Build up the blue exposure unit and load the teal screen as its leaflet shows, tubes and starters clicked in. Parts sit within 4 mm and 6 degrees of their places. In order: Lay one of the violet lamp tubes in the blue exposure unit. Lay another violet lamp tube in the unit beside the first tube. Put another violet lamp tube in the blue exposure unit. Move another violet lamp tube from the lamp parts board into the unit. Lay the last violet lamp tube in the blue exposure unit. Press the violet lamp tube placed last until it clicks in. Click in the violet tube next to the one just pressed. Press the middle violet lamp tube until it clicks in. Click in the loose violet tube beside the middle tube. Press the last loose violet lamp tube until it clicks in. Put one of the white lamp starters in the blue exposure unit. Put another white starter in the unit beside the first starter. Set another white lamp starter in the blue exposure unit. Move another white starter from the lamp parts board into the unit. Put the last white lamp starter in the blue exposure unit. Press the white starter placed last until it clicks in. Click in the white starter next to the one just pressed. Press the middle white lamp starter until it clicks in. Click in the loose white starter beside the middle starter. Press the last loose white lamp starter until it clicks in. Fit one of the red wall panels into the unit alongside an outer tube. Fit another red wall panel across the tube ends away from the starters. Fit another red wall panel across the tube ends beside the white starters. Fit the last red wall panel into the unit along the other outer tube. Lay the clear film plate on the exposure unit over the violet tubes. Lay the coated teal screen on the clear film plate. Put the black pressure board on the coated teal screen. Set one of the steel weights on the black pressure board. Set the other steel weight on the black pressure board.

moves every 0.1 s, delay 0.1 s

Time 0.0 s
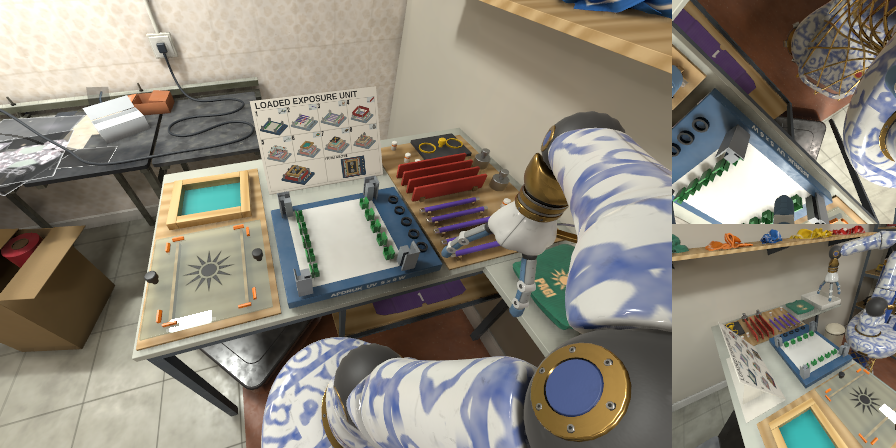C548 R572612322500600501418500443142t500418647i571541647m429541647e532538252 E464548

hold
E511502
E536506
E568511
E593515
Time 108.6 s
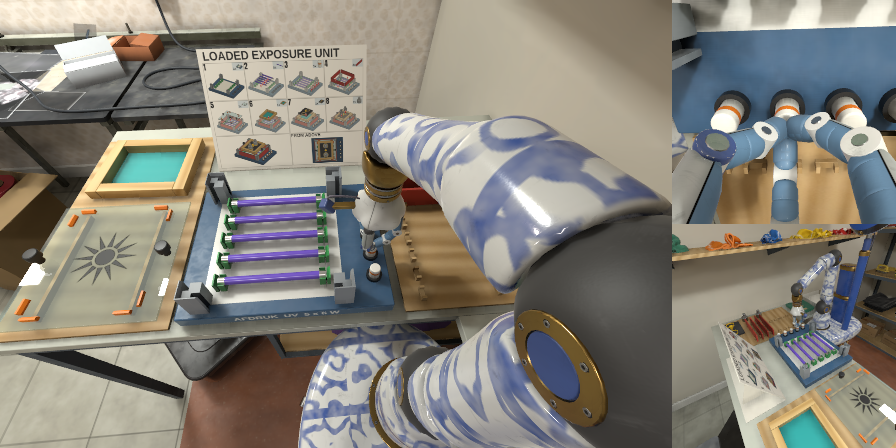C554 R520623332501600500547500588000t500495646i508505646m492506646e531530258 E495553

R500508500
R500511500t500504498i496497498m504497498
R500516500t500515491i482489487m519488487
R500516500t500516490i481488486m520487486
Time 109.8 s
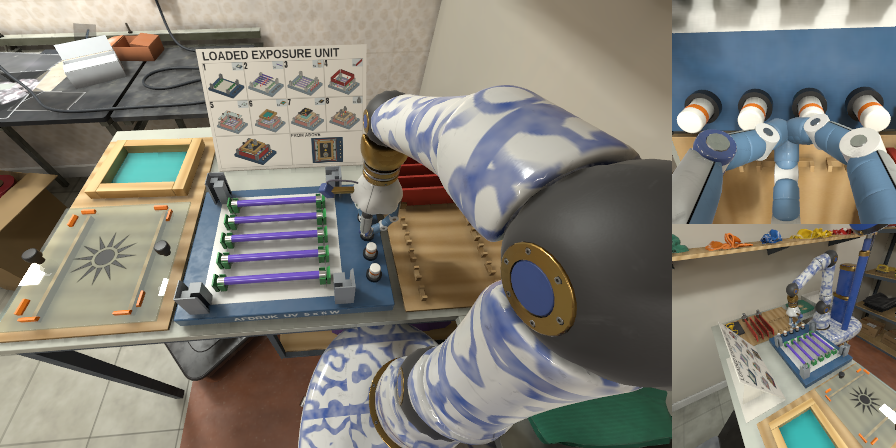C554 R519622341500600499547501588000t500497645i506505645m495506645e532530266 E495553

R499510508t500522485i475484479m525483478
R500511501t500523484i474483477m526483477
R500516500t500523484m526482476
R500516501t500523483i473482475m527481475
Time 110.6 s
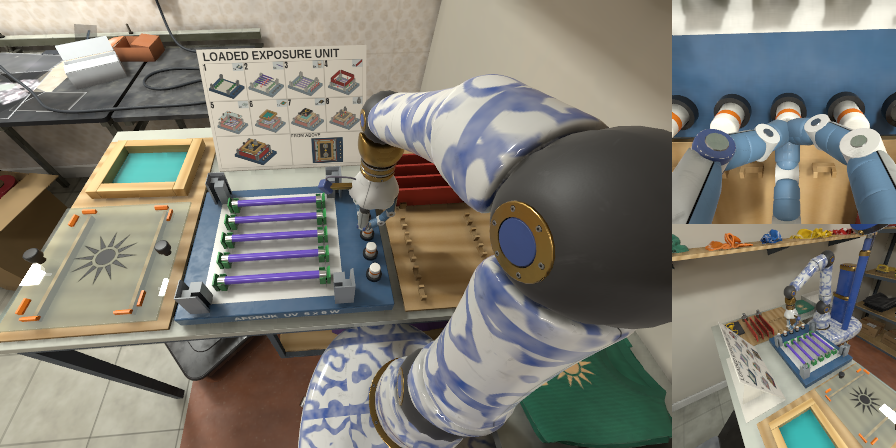C553 R519624344500600500547500588000t500498644i506505644m495506644e533530272 E495553

R498492521t500496502i504500502m496500502
R498495527t500499502i500498502m500497502
R498503528
R498508519i497498501
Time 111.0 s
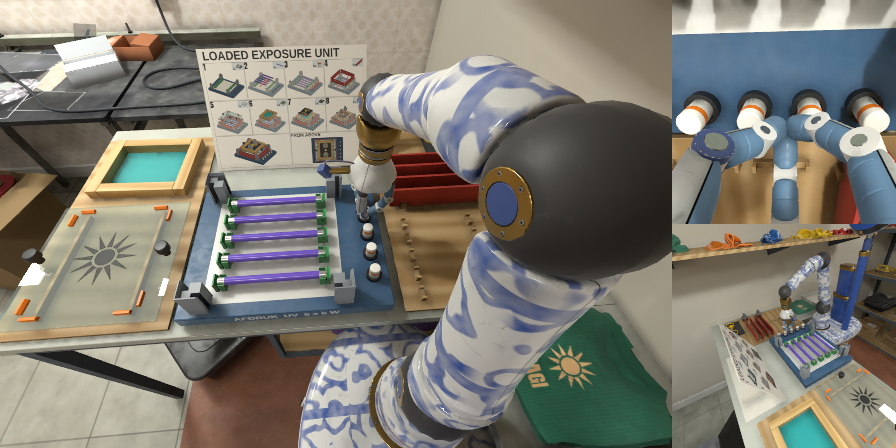C554 R519622353500600499547500588001t500494647i508505647m493505647e533531279 E495553

R499510507t500504498i495497498m504497498
R500513501t500523485i475486480m525486480
R500518500t500537469i462478457m539478457
R500518499t500544457i457476440m544476440
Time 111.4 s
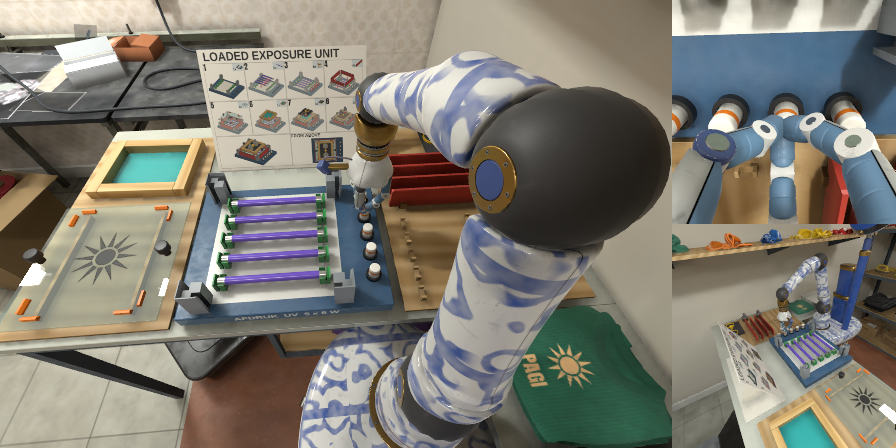C553 R518624357500600500547500588000t500494647i505503645m494502645e534532285 E495553

Ri458476442
R501510501t500542459i458475443m543475443
R501501502i459476444
R500495510
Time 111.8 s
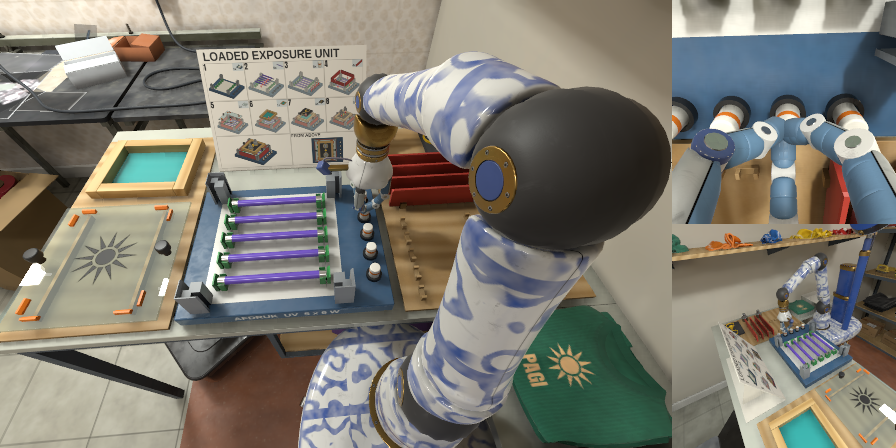C553 R518624357500600500547500588000t500495646i504503644m495502644e534532284 E495553

R499492521m543476443
R498496527t500541461i459476446m542476445
R498503527t500542460i459476445m543476444
R499508519i459476444m543476443
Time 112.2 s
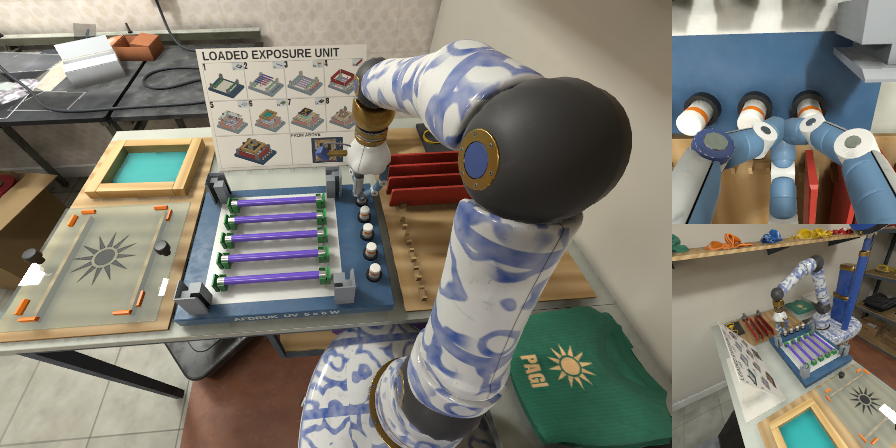C554 R518622366500600499547500588000t500495646i504503644m495502644e534534290 E495553

R499510508
R499511501
R500516500
R500517501
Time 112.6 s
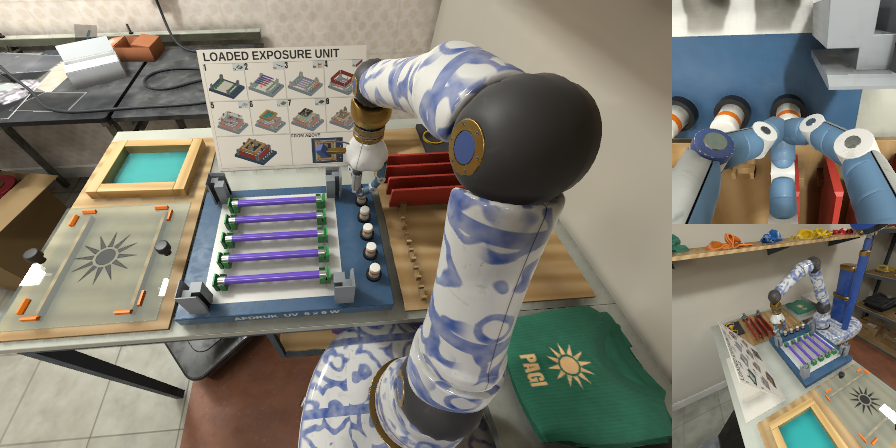C553 R517624370500600500547500588000t500495646i504503644m495502644e534536297 E495553

hold
R500510501
R500502501m543476444
R500495501
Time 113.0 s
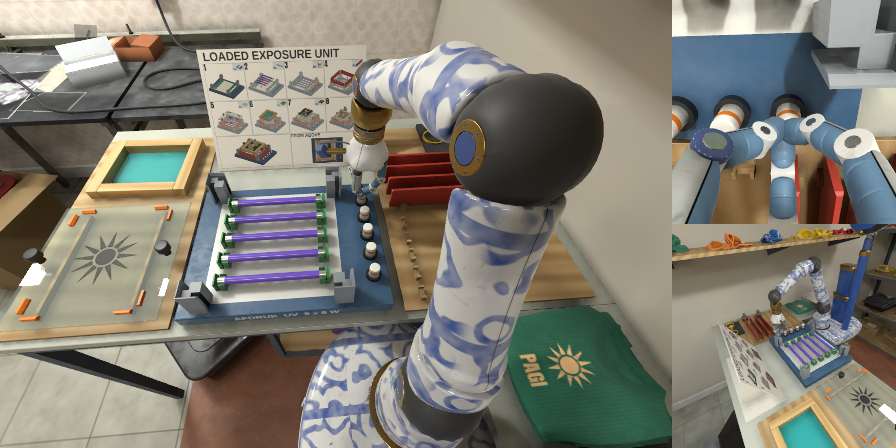C553 R517624369500600500547500588000t500495646i504502644m495502644e534536296 E495553

R500491501
R500492500i459476445
Ri459476444m543476443
hold
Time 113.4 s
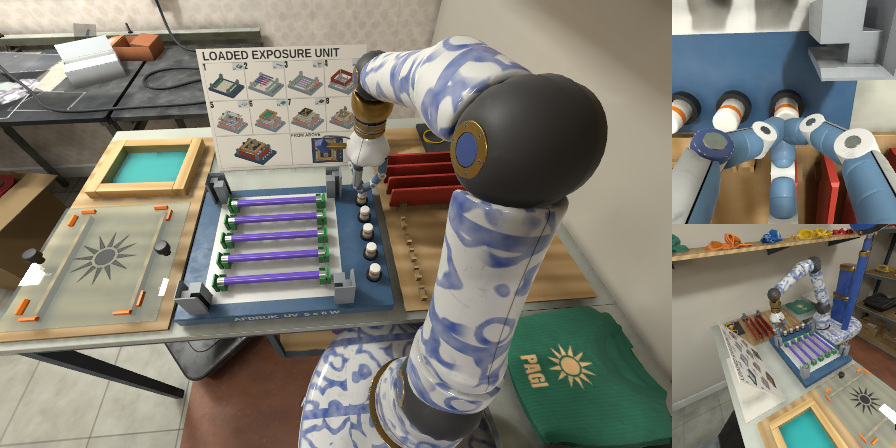C554 R517621369500600500547500588000t500495646i504502644m495502644e534536295 E495553

hold
R516496502500495501500t500540462i460477447m542477446
R533493504500490501500t500524479i472484471m529484470
R545496505501487500500t500494496i501501496m500502496
R550501506501485500500t500476501i521513503m480513503
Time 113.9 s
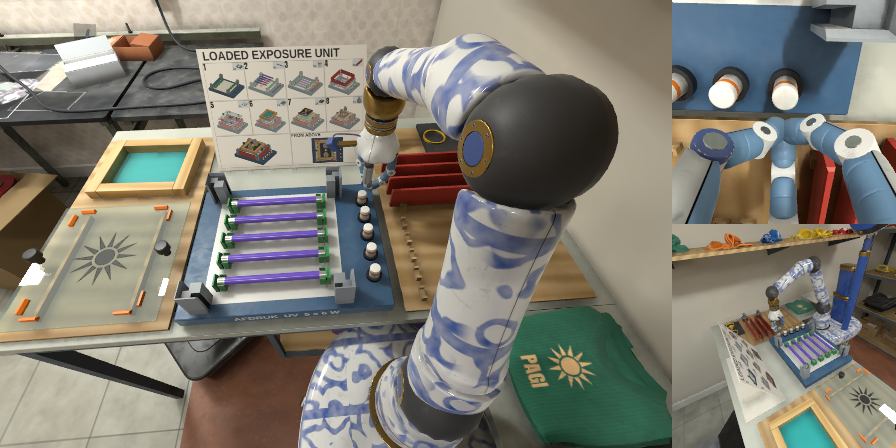C554 R524620370499600500540500591000t500495646i504503644m495502644e536535294 E495553

R553503507500484500500t500477502i521514504m479515504
R554503507500484500500m482512504
R554503507501484500500m492505501
R552503506501484500500t500499500i503501500
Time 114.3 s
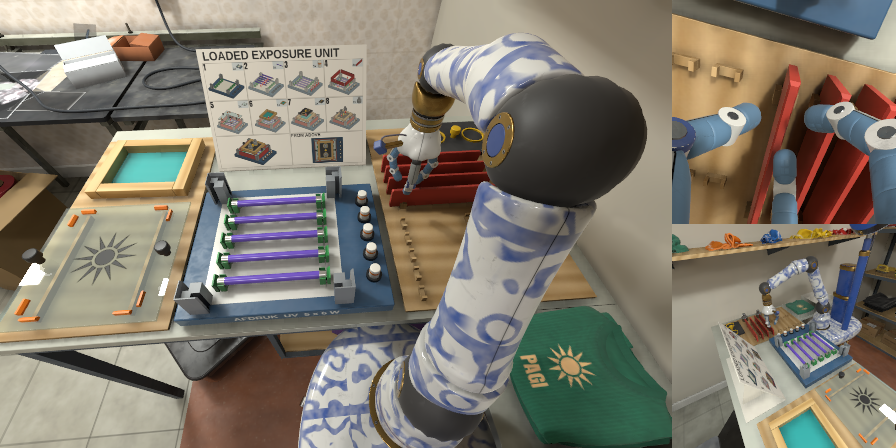C554 R547620372500600499518501598040t500471647i523514647m477514647e542536296 E495553

R547503506501486500500i501500500m499500500
R539503505501489500500m500499500
R523502502501493499500
Rt500501500i499499500m501499500
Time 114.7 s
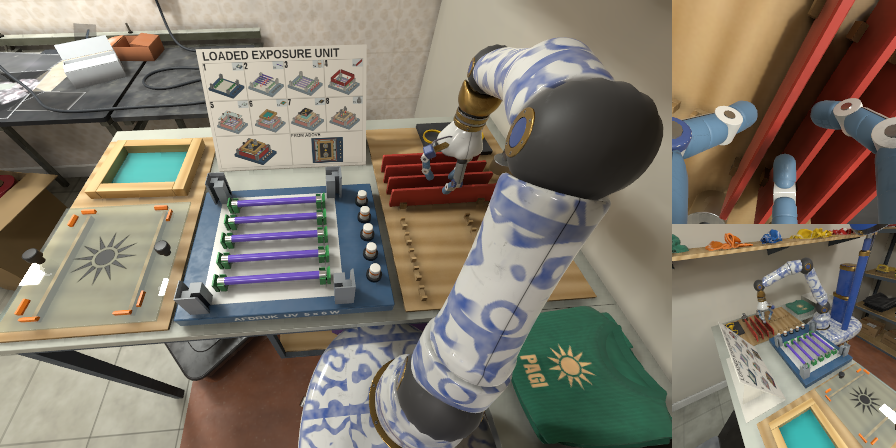C554 R568621374499600500497500600044t500470647i526515647m474515647e549539299 E495553

R500500500
hold
R500501500t500503500i498498500m502499500
R500507500t500508500i493496500m507496500
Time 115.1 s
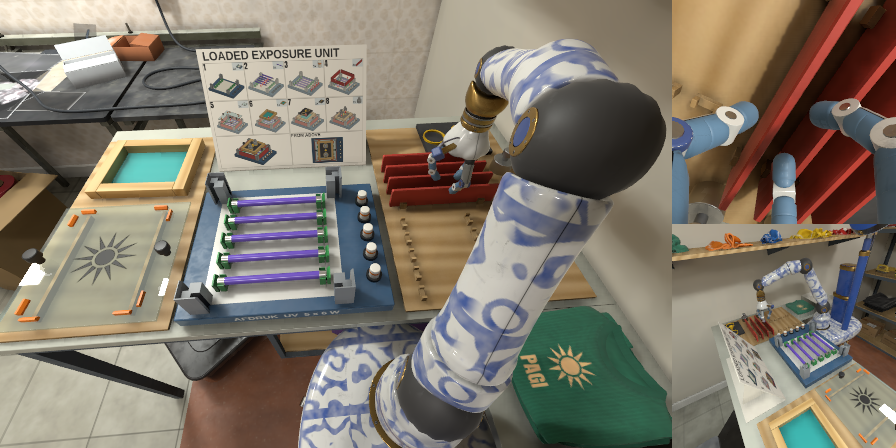C554 R570622374500600500495500600042t500471647i525515647m475515647e550539299 E495553

R500514501500499500500t500512500i489494500m510494500
R500517501t500512500i489494500m510494500
R500515500501499500500t500508500m508495500
R500509499t500512495i485491492m515491492
